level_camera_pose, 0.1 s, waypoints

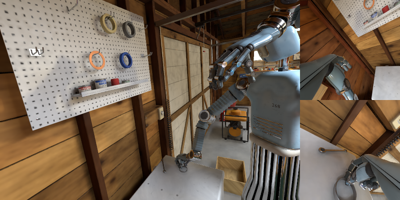R 163 818 1020, 0 100 0, -49 0 87, 0, tips 16 82 126, 26 96 127, 7 95 126, -9 62 66, -20 61 58. L 248 63 424, 0 100 0, 98 0 20, 108, tips 16 -23 126, 25 -155 127, 6 -155 127, -11 -156 122, -28 -156 103. Camera 834, -2 21 98, 99 12 0
R541705505500600500451500587000t500500500i500500500m500500500r500500500l500500500 L562516356500600500598500520108t500500500i500500500m500500500r500500500l500500500

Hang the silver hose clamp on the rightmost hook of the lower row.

R541705505500600499451501587000t501506498i499496499m500497499r499500496l501500497
